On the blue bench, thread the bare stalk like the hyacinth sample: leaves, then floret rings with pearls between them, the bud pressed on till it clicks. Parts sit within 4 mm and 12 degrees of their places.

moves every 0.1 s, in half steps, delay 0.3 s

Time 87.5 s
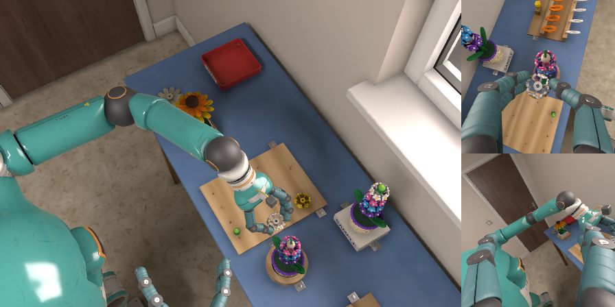C561 R470697299478507597589543517126t500425646i512574647m488574647e470758210 L514751341548582469431514429033t500526645i512479646m488473646e426719401

hold
L500500500
L500500500
hold
hold
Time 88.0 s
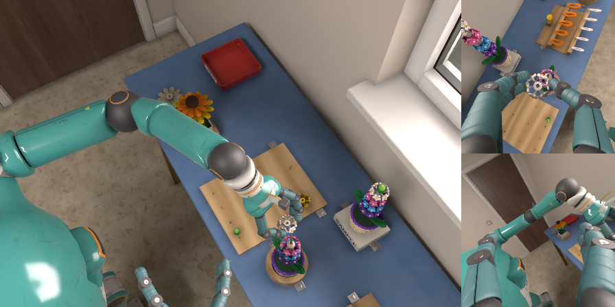C561 R470697299478508597589543517126t500425646i512574647m488574647e470758210 L518743337552582476440514421033t500526645i512479646m488473646e430714394

hold
L504502486500502500500
L507504473500504500500
L510506467500504500500
L510508469500504500500
L506510481
L503510492
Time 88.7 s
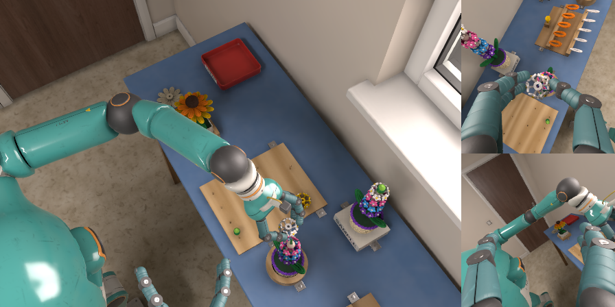C561 R470697299478508597589543517126t500425646i512574647m488574647e470758210 L519743334552582475439514422033t500526645i512479646m488473646e431714392

L502512500
L500514500
L500518500
L500520500
L500524500
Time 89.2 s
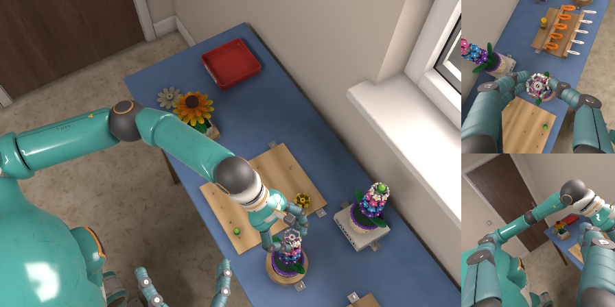C561 R470697299478508597589543517126t500425646i512574647m488574647e470758210 L521745330551582474438514423033t500526645i512479646m488473646e432715388

L500526500
L500516500
L498506500
hold
hold
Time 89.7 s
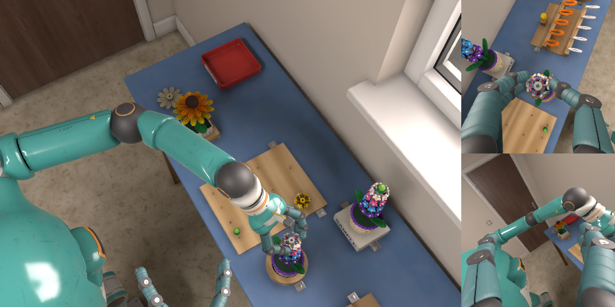C561 R470697299478508597589543517126t500425646i512574647m488574647e470758210 L521751330551582474438514423033t500526645i512479646m488473646e432718389

Lt500496499m500506499
Lt500499500m500502500
Lt500501500i500499500m500499500
Lt500502500i500498500m500498500
Lt500503500i500496500m500497500
Lt500504500i500495500m500496500
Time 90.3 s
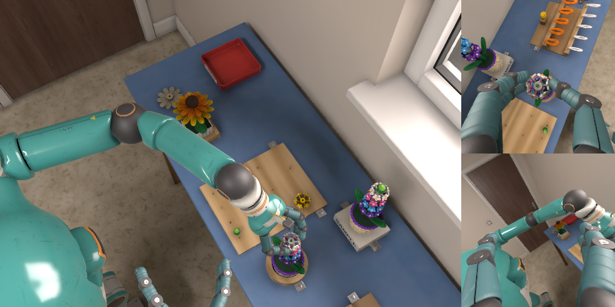C561 R470697299478508597589543517126t500425646i512574647m488574647e470758210 L520752330551582474438514423033t500526645i512479646m488472647e432719389

Lt500507500i500489501m500494500
Lt500506500i500490501m500496500
hold
Lt500502500i500496500m500499500
hold
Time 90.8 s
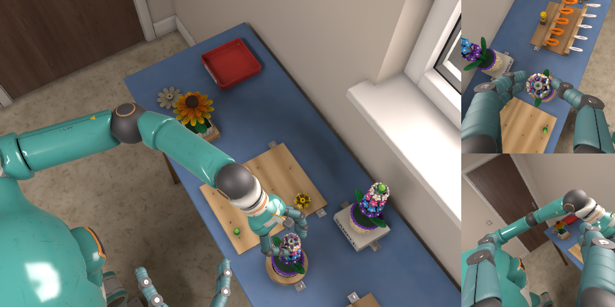C561 R470697299478508597589543517126t500425646i512574647m488574647e470758210 L520752330551582474438514423044t500531645i512473646m488468647e432719389

hold
hold
L497484506500500498500t500492500i500509500m500509500
L488470515t500488500i500512500m500512500
L470464531500502498500t500488500i500512500m500512500
L452474544500506498500t500498500i500501500m500501500
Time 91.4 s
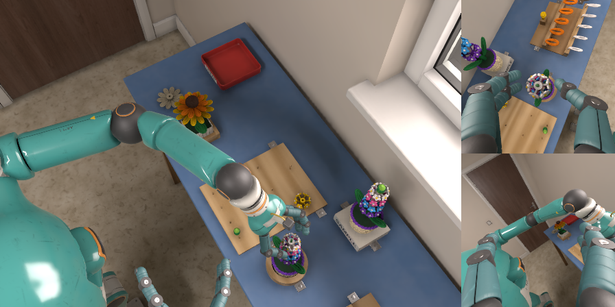C561 R470697299478508597589543517126t500425646i512574647m488574647e470758210 L520752330551582474438514423052t500535645i512466647m488466647e432719389

L444502543506514497500t500493498i500506498m500506498
L443534533514524498500t500497500i500504500m500504500
L442564525514522498500t500496500
L442580525508514499500t500500501i500500501m500500501
L446590528t500492497i500506498m500506498
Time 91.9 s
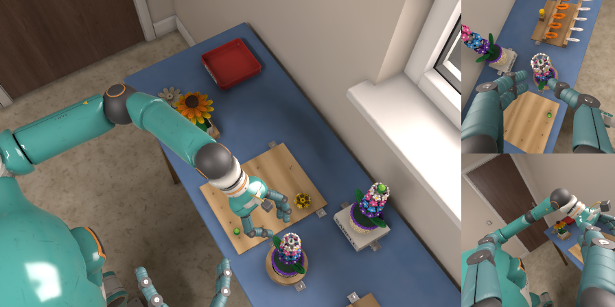C561 R470697299478508597589543517126t500425646i512574647m488574647e470758210 L509748339552581473433519429027t500522645i512478646m488478646e426717401

L450592526t500499500i500502500m500502500
L453594524500502500500t500496499i500504499m500505499
L457588523502504498500t500504502i500498501m500498501
L465578520508514497500t500502502i500499501m500499501
L472564515514522498500t500502501
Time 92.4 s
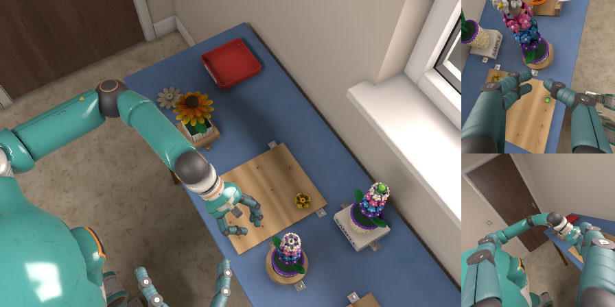C561 R470697299478508597589543517126t500425646i512574647m488574647e470758210 L495770345550582473427523436018t500517644i512483646m488483646e416729414

L483544510512520498500m500499500
L491526507506512499500
L495514505504506500500
hold
hold
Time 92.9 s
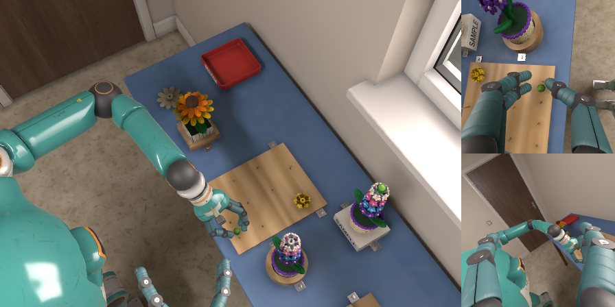C561 R470697299478508597589543517126t500425646i512574647m488574647e470758210 L487787349548583473419530449021t500519645i512482647m488482647e408738420

hold
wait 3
L502512502
L503524504
L503532506
L501532506
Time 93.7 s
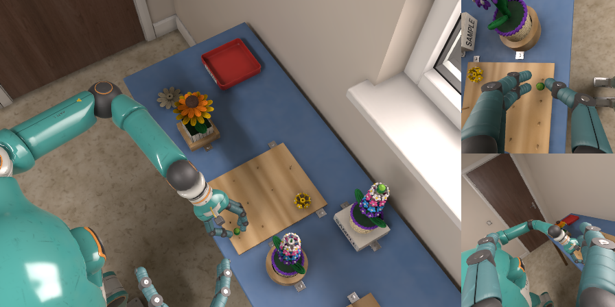C561 R470697299478508597589543517126t500425646i512574647m488574647e470758210 L487788350547584473418530450021t500519645i512482647m488482647e408738420

L501532504
L502524502
L500514500
hold
hold
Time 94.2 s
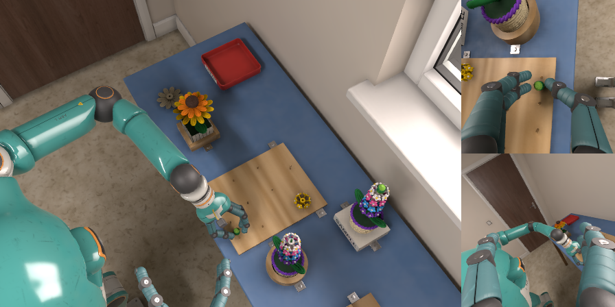C561 R470697299478508597589543517126t500425646i512574647m488574647e470758210 L487796351547584473418530450021t500519645i512482647m488482647e407742419

hold
Lt500495500i500505500m500505500
hold
Lt500495500i500506500m500505500
Lt500495500i500506500m500505500
Lt500499500i500501500m500501500
Lt500497498i500502498m500503498
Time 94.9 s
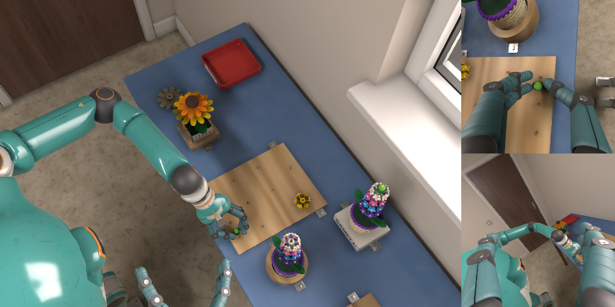C561 R470697299478508597589543517126t500425646i512574647m488574647e470758210 L487798351547584473418530450014t500516645i512485647m488485647e406743419

Lt500494497i500503498m500506497
Lt500492497i500505498
Lm500506498
Lm500508498
L500492500i500502499m500509497
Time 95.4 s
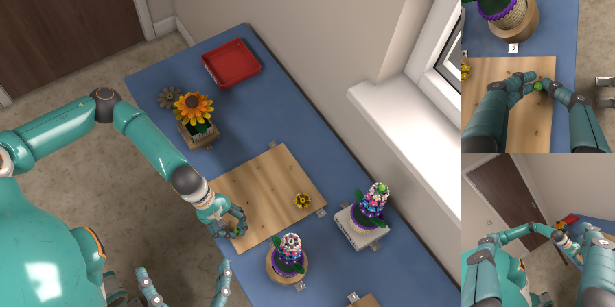C561 R470697299478508597589543517126t500425646i512574647m488574647e470758210 L487798351547584473418530450008t500513645i512490645m488487646e406743419

L500476500
L506460499500494498500m500510497
L516452498500486500500
L528442489500482500500
L537424480500480500500
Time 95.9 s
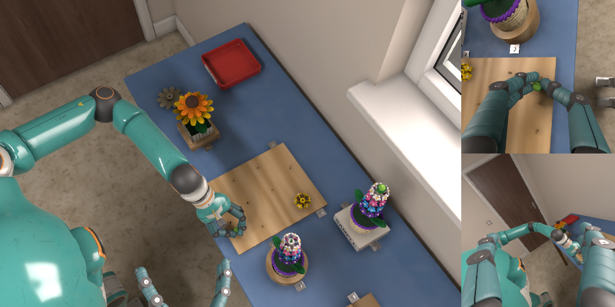C561 R470697299478508597589543517126t500425646i512574647m488574647e470758210 L487795351547584473418530450004t500511645i512494644m488486647e407742419

L540410473500482500500
L536406470500486500500
L534406470500488500500
L534406470500488500500e539450459
L536408466500488500500
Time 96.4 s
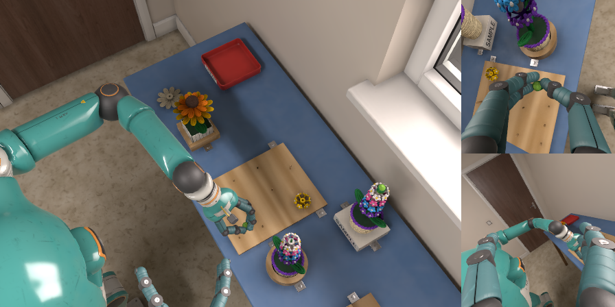C561 R470697299478507597589543517126t500425646i512574647m488574647e470758210 L495777348551584480427530439004t500512645i512494644m488486647e415733414

L541412463500488500500
L547422460500486500500
L552438458500482500500
L547456464500482500500
L536474472500486498500
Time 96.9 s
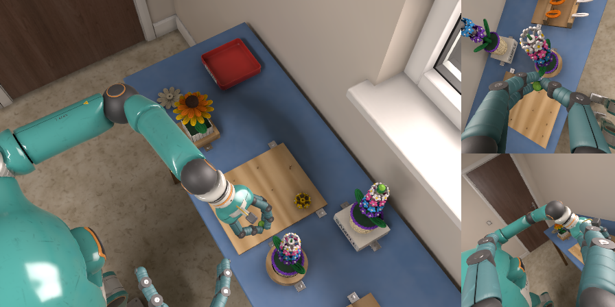C561 R470697299478508597589543517126t500425646i512574647m488574647e470758210 L505752339553584486435530431004t500512645i512494644m488486647e426719402

L522490485500492498500
hold
L502498498
hold
hold
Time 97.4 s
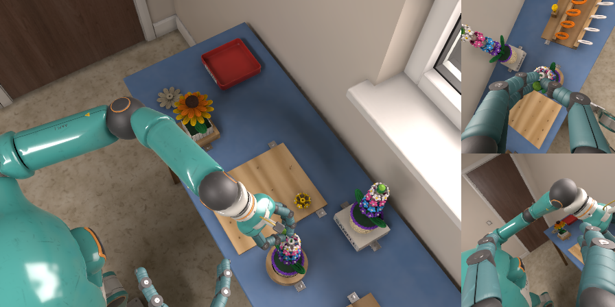C561 R470697299478508597589543517126t500425646i512574647m488574647e470758210 L516742331554584494444530423004t500512645i512494644m488486647e433710387

hold
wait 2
L513506494508498499500
L524510487514498500500
L520512486512500500500
L513512492506500499500
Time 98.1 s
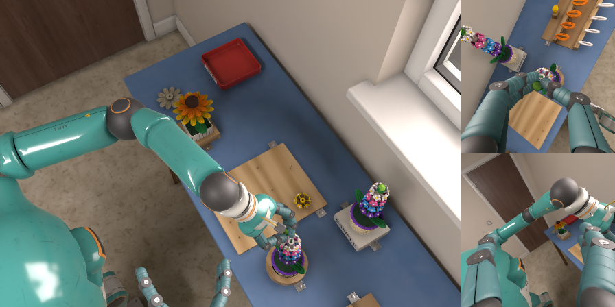C561 R470697299478508597589543517126t500425646i512574647m488574647e470758210 L516742331555584494444530423004t500512645i512494644m488486647e433710386

L506514499
L502514500
L498514500
L498514498m500510496
hold
